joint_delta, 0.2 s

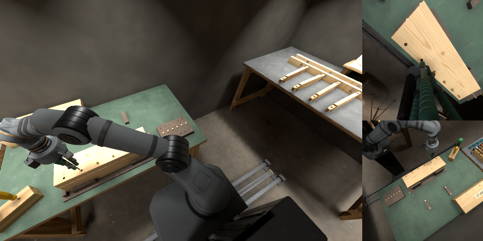R joints -20 -36 56 55 -23 82 -57, 474 460 202, 0 0 -100, 100 0 0, 7. Torso joints 859. Base. Camera 6 132 867, 55 -30 -78, -48 -88 0

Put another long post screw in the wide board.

R508491503509506485507493
